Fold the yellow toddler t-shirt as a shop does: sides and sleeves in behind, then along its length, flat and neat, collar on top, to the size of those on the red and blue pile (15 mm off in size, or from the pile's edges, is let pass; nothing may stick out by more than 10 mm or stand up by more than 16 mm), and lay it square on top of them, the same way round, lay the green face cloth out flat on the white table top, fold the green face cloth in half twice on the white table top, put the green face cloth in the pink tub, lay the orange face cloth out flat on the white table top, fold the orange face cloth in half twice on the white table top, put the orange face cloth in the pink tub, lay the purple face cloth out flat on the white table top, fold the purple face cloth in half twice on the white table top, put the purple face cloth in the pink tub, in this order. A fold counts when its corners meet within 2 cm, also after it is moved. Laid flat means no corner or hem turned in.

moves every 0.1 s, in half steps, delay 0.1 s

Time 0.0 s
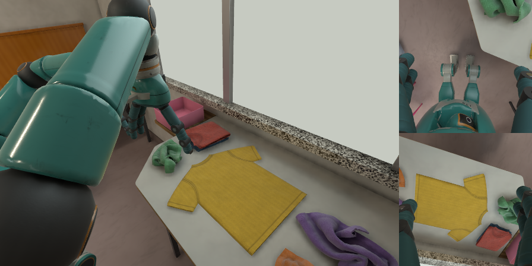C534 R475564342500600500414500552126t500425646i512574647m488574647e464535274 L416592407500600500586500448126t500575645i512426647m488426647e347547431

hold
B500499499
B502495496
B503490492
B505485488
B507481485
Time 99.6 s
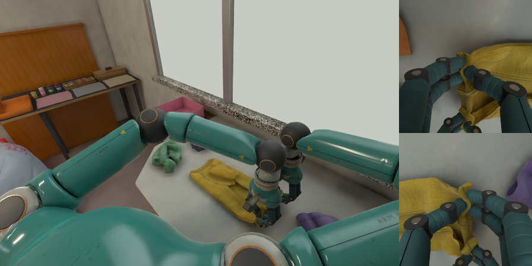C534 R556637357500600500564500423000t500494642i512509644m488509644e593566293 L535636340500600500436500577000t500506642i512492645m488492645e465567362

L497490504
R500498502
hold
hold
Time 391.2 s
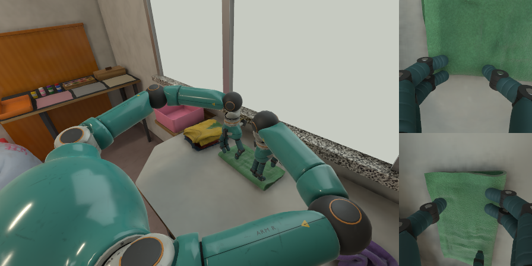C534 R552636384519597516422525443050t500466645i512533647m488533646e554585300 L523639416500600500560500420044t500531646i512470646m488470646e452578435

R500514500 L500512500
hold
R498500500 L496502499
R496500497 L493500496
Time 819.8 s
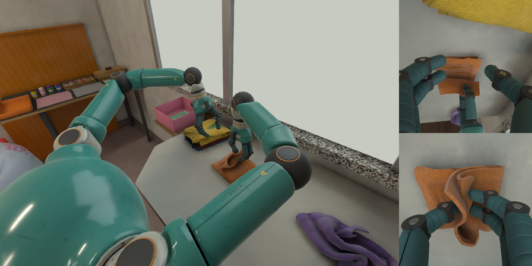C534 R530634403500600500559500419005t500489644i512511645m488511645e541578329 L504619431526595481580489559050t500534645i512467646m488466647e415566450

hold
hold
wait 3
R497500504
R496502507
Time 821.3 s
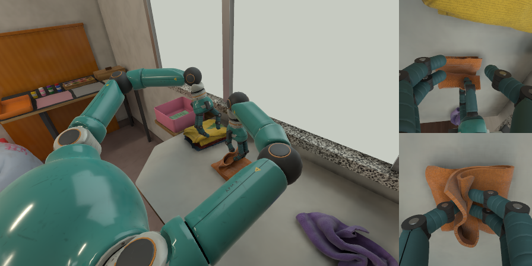C534 R527636407500600500559499419005t500489644i512511645m488511645e538579332 L504619431526595481580489559050t500534645i512467646m488466647e415566450

R497514505
R497512505
R495512505500500502500
R495510505
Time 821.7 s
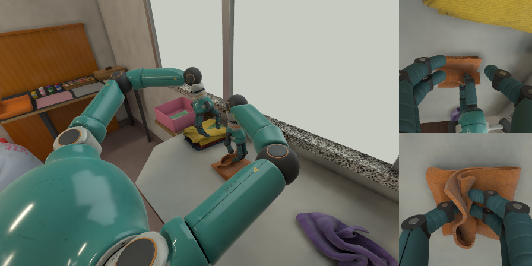C534 R526638408500600500559500419005t500489644i512511645m488511645e538581333 L504619431526595481580489559050t500534645i512467646m488466647e415566450

R497508504
R499506504
R497504504t500504498i500496499m500498499
R497502505t500497500i500502500m500503500
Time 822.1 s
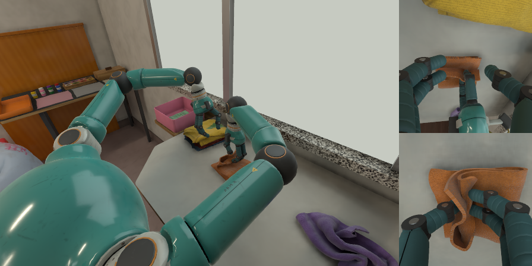C534 R526640409500600500559500419005t500489644i512511645m488511645e537582335 L504619431526595481580489559050t500534645i512467646m488466647e415566450

R497502505t500492501i500507501m500508501
R497500505
R495500503t500490501i500510501m500509501
R495500503t500494501i500506501m500505501
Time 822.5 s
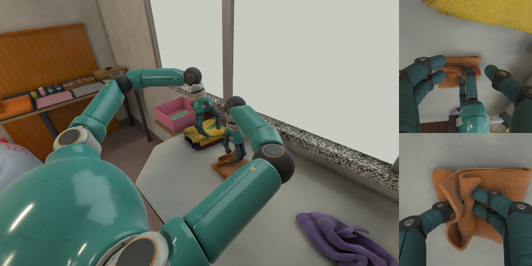C534 R525640410500600499559500419018t500482645i512517646m488517646e536582336 L504619431526595481580489559050t500534645i512467646m488466647e415566450

R497500505t500494500i500506500m500506500
R497500505i500504500
R497500505t500495500i500505500m500505500
R497500505m500504500
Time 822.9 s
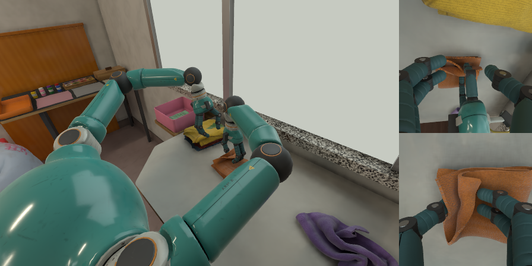C534 R524640411500600499559500419032t500475645i512524647m488523646e536582337 L504619431526595481580489559050t500534645i512467646m488466647e415566450

R497500505t500495500i500505500m500505500
R497500504m500505500
R497500504t500495500i500505500m500506500
R497500505i500504500
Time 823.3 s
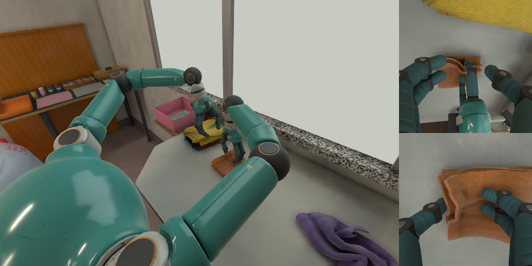C534 R523640412500600499559500419042t500470645i512529647m488529646e535582338 L504619431526595481580489559050t500534645i512467646m488466647e415566450

R495500505t500495500i500505500m500505500
R495500505i500504500
R497500504t500495500i500506500m500505500
R497500504i500504500
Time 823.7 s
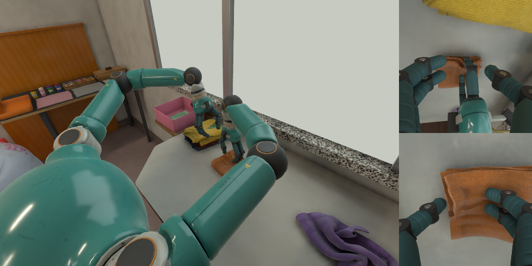C534 R522640413500600500559500419052t500465645i512534647m488534646e534582339 L504619431526595481580489559050t500534645i512467646m488466647e415566450

R497500505t500494500i500506500m500506500
R497500505i500504500
Rt500497500m500503500
hold
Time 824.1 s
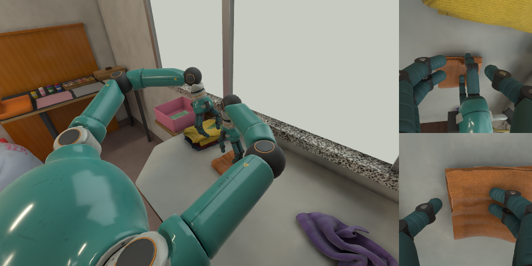C534 R522640414500600499559500419063t500459645i512539647m488539646e533582340 L504619431526595481580489559050t500534645i512467646m488466647e415566450

R500500500
hold
Rt500501500i500499500m500499500
R500500502t500504500i500497500m500497500 L498498502502506500500
R501500506t500503500 L495498503504510499500
R502502509t500503500 L495498505504514499500
R502502509t500506499i500495499m500495499 L494496509504516499500t500501500i500499500
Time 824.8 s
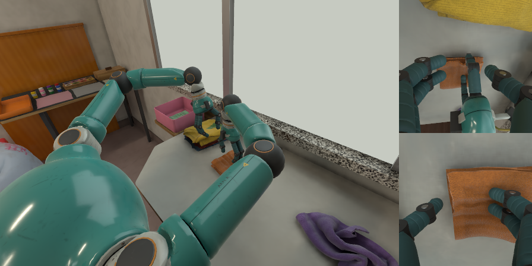C534 R522640415500600500559500419059t500462645i512538647m488538646e532582340 L504618431526595481582488556050t500534645i512467646m488466647e415566450

R500502510t500501500i500499500m500499500 L492496509504518499500
R498500512t500504500i500496500m500497500 L490496508506518499500
R500500512m500498501 L490496508508520500500
R500502512t500505500i500495500m500496500 L490496510509520498500t500501500i500499500m500499499
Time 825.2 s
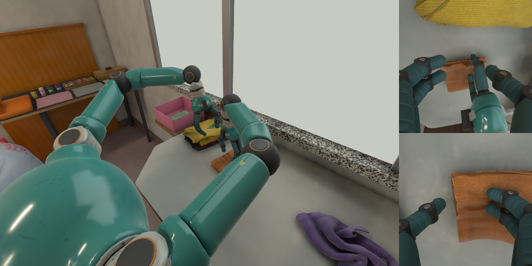C534 R522641417500600499559500419054t500465645i512535646m488535646e530583342 L502618433524595482589486544051t500535645i512467646m488466647e414567450

R498502512t500505500i500495500m500495500 L490496510507520497500
R496500511t500505500i500495500m500495500 L490496508506520499500
R496500511t500504500i500495500m500495500 L492494509506520499500
R496500511t500504500i500495500m500495500 L492494509506520499500t500501500i500499500
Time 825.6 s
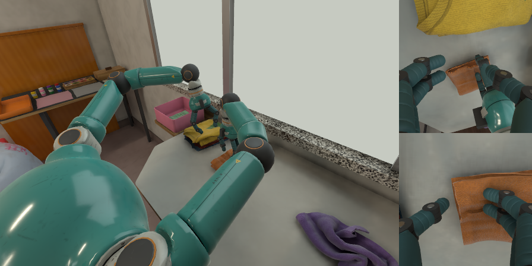C534 R521641419500600499559500419043t500470645i512530647m488531646e528583345 L500617435523596483594483529053t500536645i512466646m488465646e413567450

R496500509t500504500i500495500m500495500 L492496509506518499500e494492499
R496500509t500504500i500495500m500495500 L493498507506516499500
R496502507t500504500i500495500m500495500 L493498505504514499500
R497500505t500501500i500499500m500499500 L495498505504512499500
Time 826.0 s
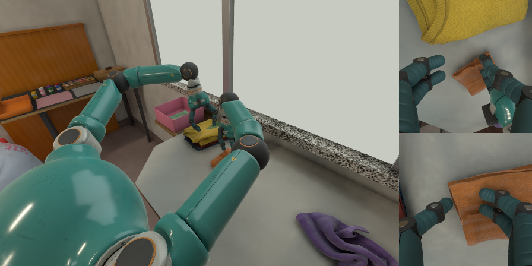C534 R521641421500600499559500419033t500475645i512525647m488525646e525583347 L498616437521597485597481515054t500536645i512465646m488465646e412566450

R497486504t500505499i500496499m500496499 L497498504
R497472504t500509497i500493498m500493498
R500466502502502500500
R502468498502506500500t500495501i500503501m500503501
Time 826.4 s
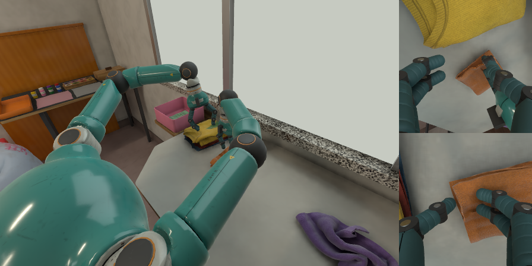C534 R520638422500600500559500419023t500480644i512521646m488521646e524581348 L497615438521597486598480509054t500536645i512465646m488465646e411566450

R508472489502512502500
R514474480504514503500t500491502
R523474468505516503500t500496501
R531474457505520503500t500497500i500503500m500503500
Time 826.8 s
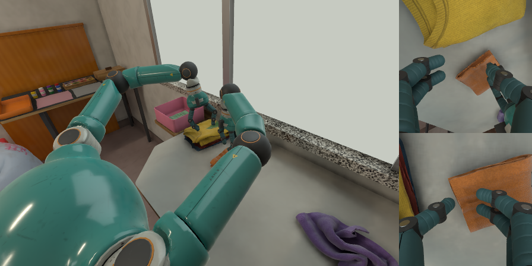C534 R521631420499600502553502415029t500476645i512522647m488523646e527578345 L497615438521597486598480509054t500536645i512465646m488465646e411566450

R537476446505520503500m500502500
R543476437505520505500t500498500i500503500m500503500
R549478430505522505500
R551480429504522503500t500498500i500502500m500502500
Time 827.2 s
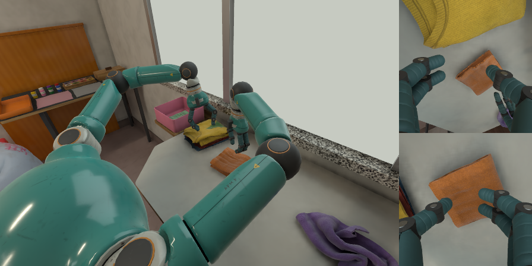C534 R529626409497600507539508408034t500474645i512525647m488525647e539576331 L497615438521597486598480509054t500536645i512465646m488465646e411566450

R549482428505522503500
R546484432505522505500t500498500i500502500m500502500
R541488439505524507500
R535490448503526507500t500498500i500502500m500502500
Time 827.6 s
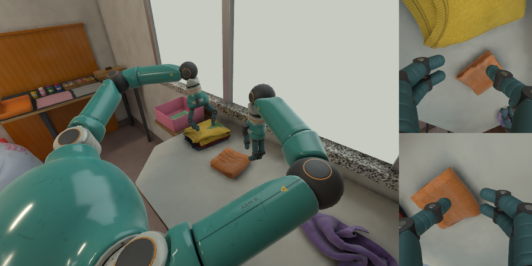C534 R540622394496599512523513403038t500472645i512527647m488527647e548575313 L497615438521597486598480509054t500536645i512465646m488465646e411566450

R530490453503528507500e513492444
R525490456502530509500t500498500i500502500m500502500e510492449
R525490458502532511500e508494451
R522492460502532511500
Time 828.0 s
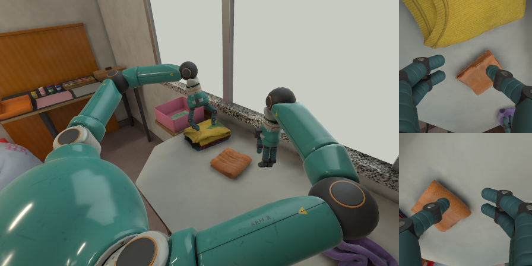C534 R547620383493598516501516401042t500470645i512529647m488529647e552574299 L497615438521597486598480509054t500536645i512465646m488465646e411565450

R522492460502530511500t500499500i500501500m500501500
R520494461502530511500t500498500i500501500m500501500
R517494465502530509500
R515494466502528509500i500502500m500502500
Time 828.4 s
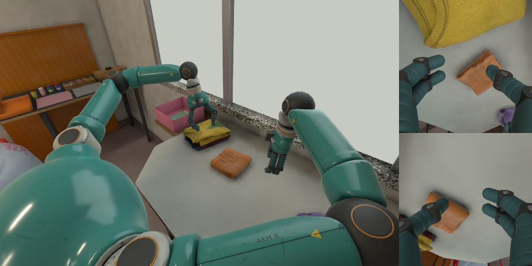C534 R552618375490597520476517404044t500469645i512530647m488530647e553573289 L497615438521597486598480509054t500536645i512465646m488465646e411566450

R514494468502526509500
R512496472502526509500t500499500
R509498473503524507500
R507498477503522507500i500501500m500501500
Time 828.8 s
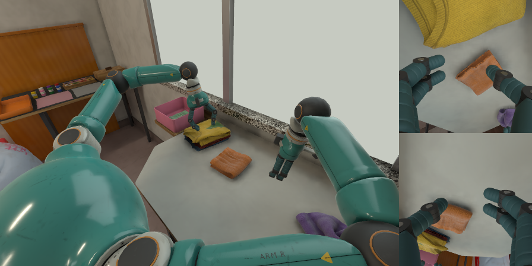C534 R555617368488596525456517412047t500467645i512532647m488532647e553573280 L497615438521597486598480509054t500536645i512465646m488465646e411566450

R506498479503522507500
R506498481501520506500t500499500i500501500m500501500
R503500484501516506500
R502500488501514504500
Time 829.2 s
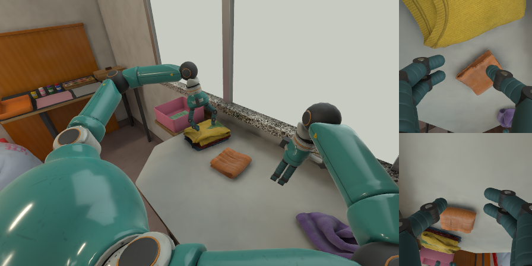C534 R556617363488595528441516421049t500467645i512532647m488532647e552573273 L497615438521597486598480509054t500536645i512465646m488465646e411566450

hold
hold
R500500500500500502500
hold
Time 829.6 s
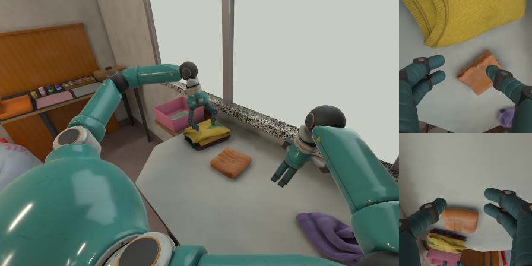C534 R557617362488595530436515425049t500466645i512533647m488533647e552573271 L497615438521597486598480509054t500536645i512465646m488465646e411566450

R500500500500500500500
L500500498500502500500
L505500493502506500500
L513502486504510501500
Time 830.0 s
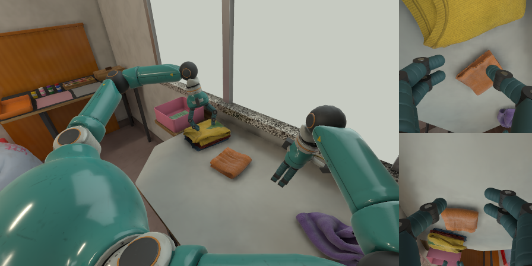C534 R557617362488595530435515425049t500466645i512533647m488533647e552573271 L497615438521597486598480509054t500536645i512465646m488465646e411566450

L518504481504514503500
L521504478505516503500
L523506476505518503500
L524508474505520503500
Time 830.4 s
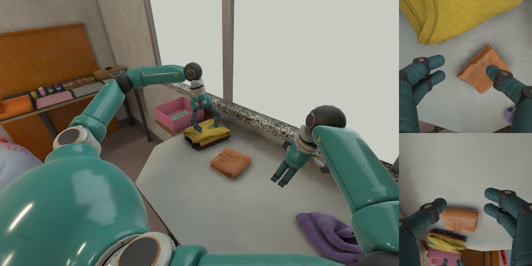C534 R557617362488595530435515425049t500466645i512533647m488533647e552573271 L501616434518598487598482499054t500536645i512465646m488465646e417565449

L524512470505520503500
L527512469507522504500
L529514469507524504500
L529516469507524504500
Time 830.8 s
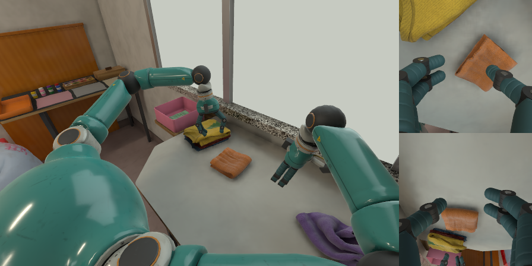C534 R557617362488595530436515425049t500466645i512533647m488533647e552573271 L506618428513599489597485482054t500536645i512465646m488465646e426566447

L527520469507524504500
L529520467507524504500
L529522465507524504500
L529524465507526504500
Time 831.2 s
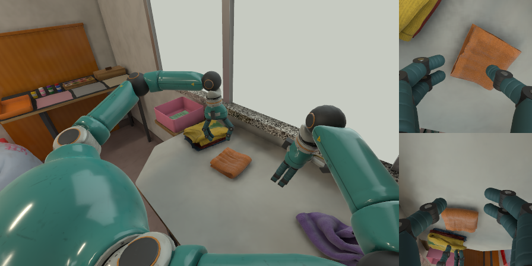C534 R557617362488595530436515425049t500466645i512533647m488533647e552573271 L512622421508599492593489464054t500536645i512465646m488465646e436567443

L532528463507526504500e549506471
L534532462505524503500e549510469
L532534463505524503500e545512470
L529536467505524505500
